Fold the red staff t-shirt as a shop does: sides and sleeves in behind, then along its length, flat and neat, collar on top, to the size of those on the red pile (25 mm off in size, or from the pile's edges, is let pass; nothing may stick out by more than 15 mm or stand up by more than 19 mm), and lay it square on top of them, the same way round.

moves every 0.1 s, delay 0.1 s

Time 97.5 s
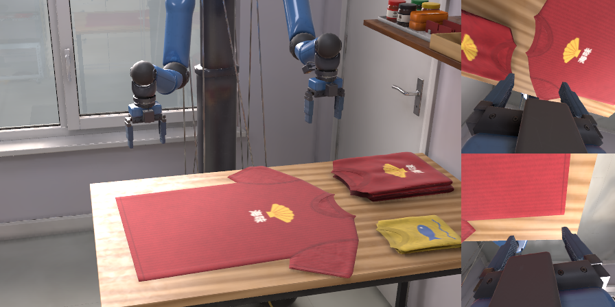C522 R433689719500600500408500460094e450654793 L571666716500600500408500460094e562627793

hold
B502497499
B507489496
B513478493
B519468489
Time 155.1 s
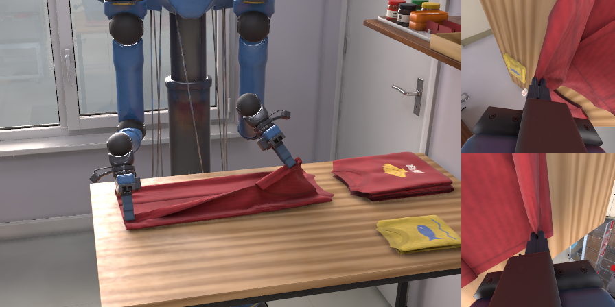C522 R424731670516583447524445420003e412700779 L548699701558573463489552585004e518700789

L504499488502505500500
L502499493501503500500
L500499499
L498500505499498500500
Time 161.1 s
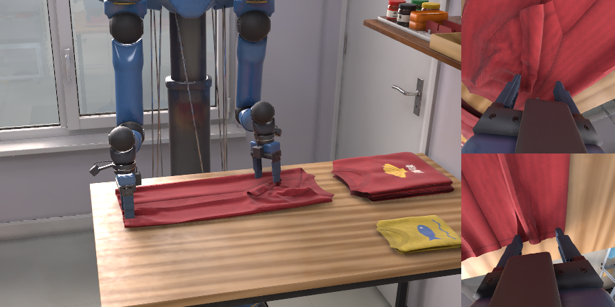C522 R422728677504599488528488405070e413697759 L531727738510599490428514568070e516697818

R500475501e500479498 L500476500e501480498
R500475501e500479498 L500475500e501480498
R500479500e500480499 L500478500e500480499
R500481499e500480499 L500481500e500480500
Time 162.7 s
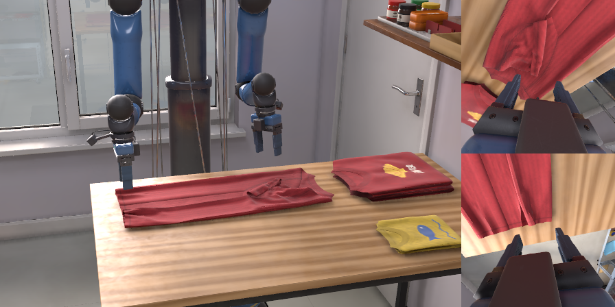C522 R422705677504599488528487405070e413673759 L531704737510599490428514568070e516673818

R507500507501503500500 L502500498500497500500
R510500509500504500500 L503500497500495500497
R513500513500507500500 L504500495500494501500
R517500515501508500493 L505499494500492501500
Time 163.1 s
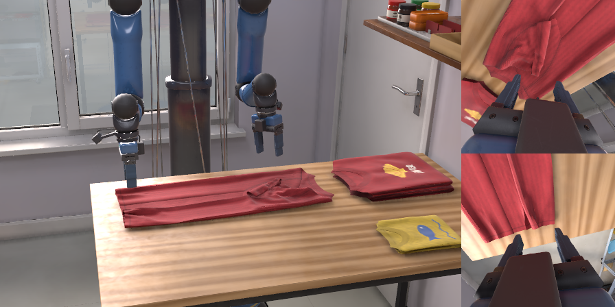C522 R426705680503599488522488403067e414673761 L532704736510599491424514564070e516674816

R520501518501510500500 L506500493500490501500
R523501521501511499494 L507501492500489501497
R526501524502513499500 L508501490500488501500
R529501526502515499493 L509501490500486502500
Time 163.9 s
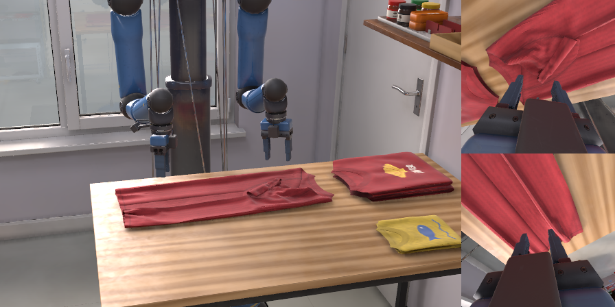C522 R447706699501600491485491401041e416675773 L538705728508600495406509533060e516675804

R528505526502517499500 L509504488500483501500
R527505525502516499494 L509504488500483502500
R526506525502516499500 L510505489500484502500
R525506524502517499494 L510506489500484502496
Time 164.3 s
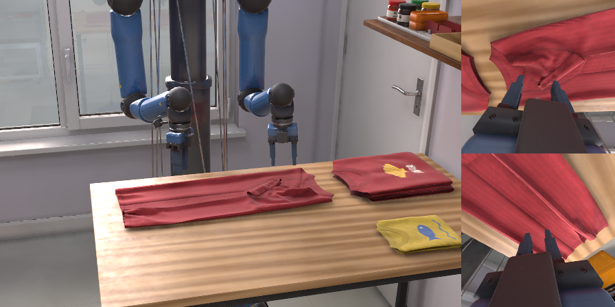C522 R461708712499600494458494409028e416675776 L543708722506600497400506505057e518676797

R524506522502517499500 L509506489500484501500
R524506522502517499493 L510506489500484501497
R523506521502517499500 L510506489500484502500
R522507520502517499494 L509507490500484502500
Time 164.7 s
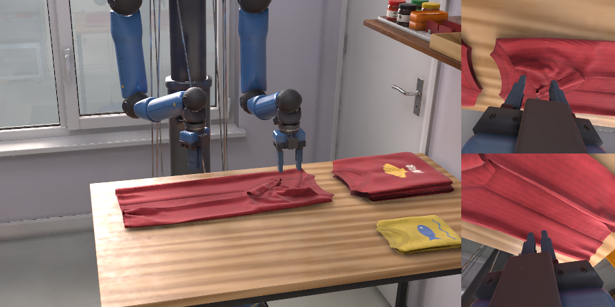C522 R472711722499600496436496423015e417675777 L547711717504600499402504480050e520676791

R521507520502516499500 L509507490500484502500
R520507520502516499500 L509507489500484502496
R519507518501517499500 L509507489500484501500
R518508517501517500492 L510508489500484501500
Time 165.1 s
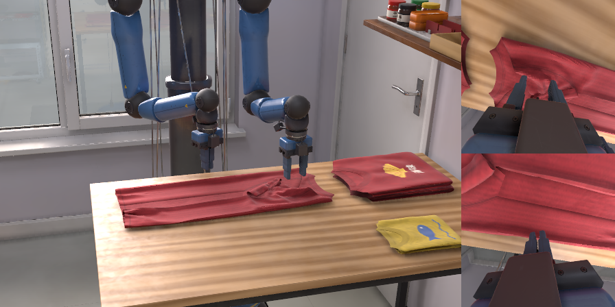C522 R481715730499600499419499442008e419675777 L551714713501600500410501456046e522675786

R518509517501514499500 L510509489500486501500
R517510517501512499500 L511510489500488501500
R517512517501510500500 L511513489500489500500
R516514516501508500500 L511515488499490500500
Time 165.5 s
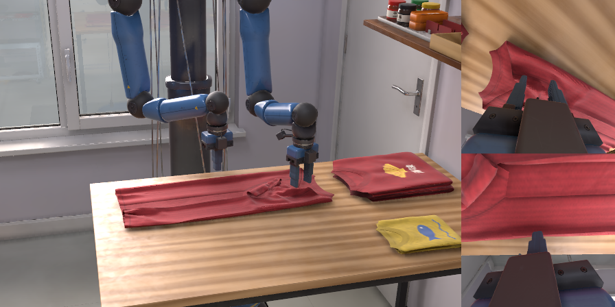C522 R488718737500600500409499459000e421675777 L555718708500600501420500440046e525674780

R512515512500508499500 L509516490499491500500
R508515508500507499500 L507515493500491500500
R504513504500504500500 L503513497500494500500
R501512501500502500500 L501511499
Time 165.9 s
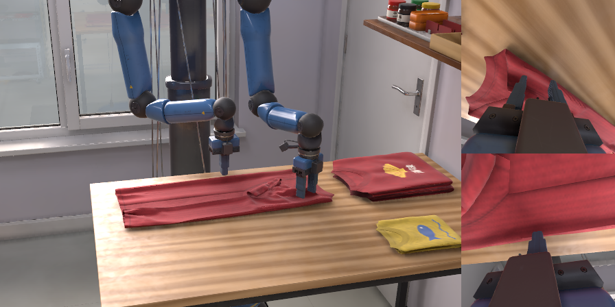C522 R494726743500600500404500471000e423675777 L560726704500600500431500428046e527673776

R500510500 L500510500
R500509500 L500508501
R500507500 L500506501
R499506500 L500505500
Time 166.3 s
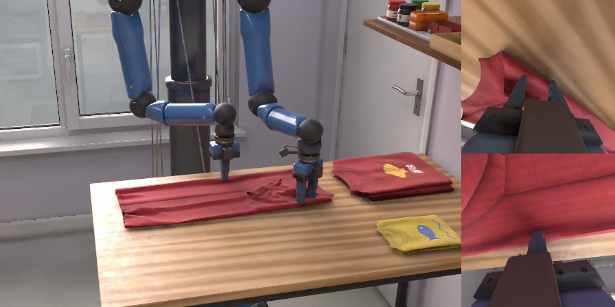C522 R494730743500600500404500472000e423675777 L560730704500600500431500428046e527673776

R499504500 L499503500
R500502501 L499502500500500500497
hold
R500500500
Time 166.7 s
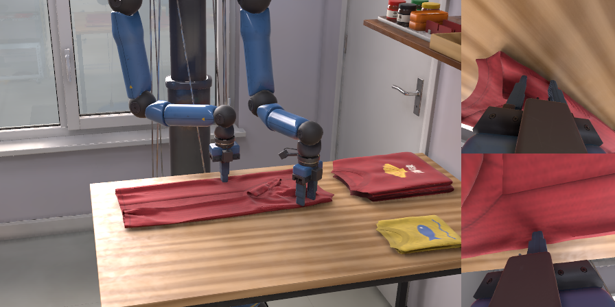C522 R494732743500600500404500472000e423675778 L560731704500600500431500428046e527673777

hold
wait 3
R497500499 L499499501500500500503
R494500498 L498499502
R489500497 L495500505
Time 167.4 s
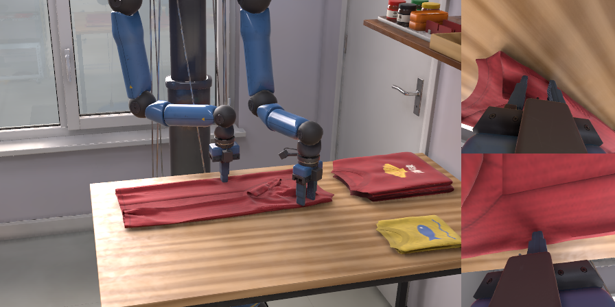C522 R494732742500600500404500471000e422675778 L560731704500600500431500428043e527673777

R484500496 L493500507
R481500495 L492500507500500500497
R479500494 L491499508
R479500493 L490500508
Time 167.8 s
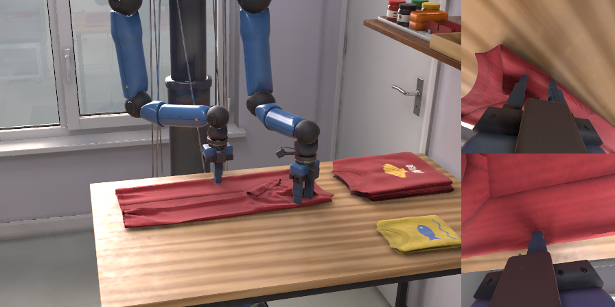C522 R487732741500600500404500471000e418676780 L557731706500600500431500428046e525674780

R478500494 L491500508
R479500494 L491500508
R479500494 L491500509
R479500494 L491500508
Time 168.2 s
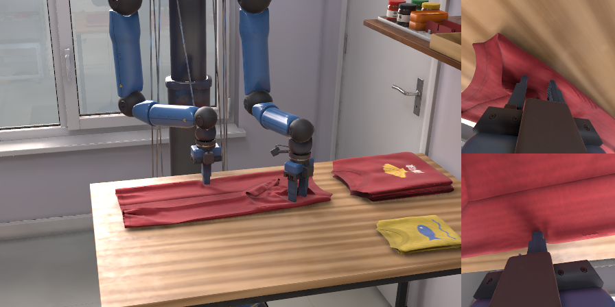C522 R478732738500600500404500471000e412676783 L553731710500600500431500428043e523675784

R479500494 L491500508500500500503
R479500494 L491499508
R479500493 L491500509
R479500493 L491500508
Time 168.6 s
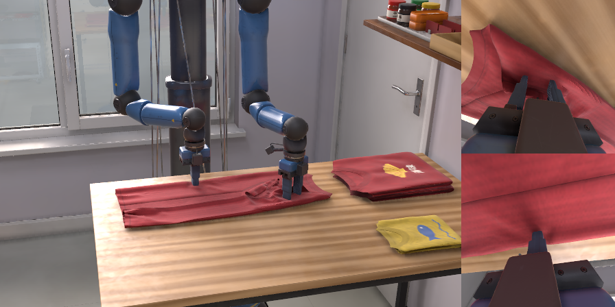C522 R469732735500600500404500471000e407676786 L549731714500600500431500428043e521675789

R479500494 L491500508
R479500494 L491500508500500500497
R479500494500501500500 L491500508
R479500494 L491500508
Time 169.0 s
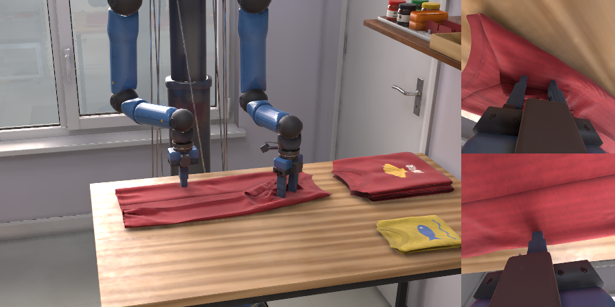C522 R459732733500600500404500471000e404675791 L545731717500600500431500428046e519676793

R479500494 L491500508500500500496
R481500493 L492500508500500500509
R483500494 L493500507
R487500497 L495500505
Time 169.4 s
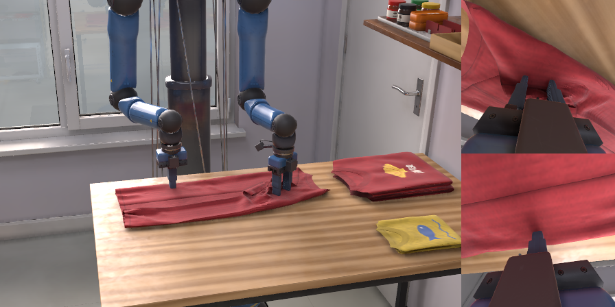C522 R451732730500600501404500472000e403675794 L542731721500600500431500428042e518676797

R492500498 L497500503
L498500501
hold
hold
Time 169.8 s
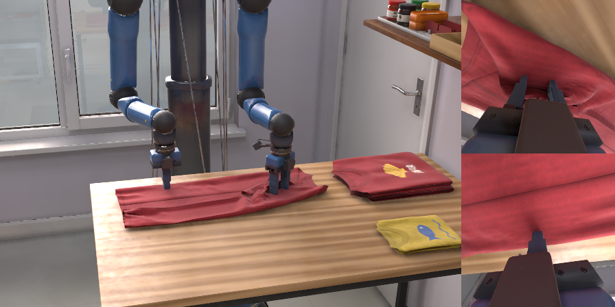C522 R446732729500600500404500472000e403675796 L540731722500600500431500428045e517676799

hold
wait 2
R498500499 L501499499
R496500499 L502499498
R492500498 L503498497
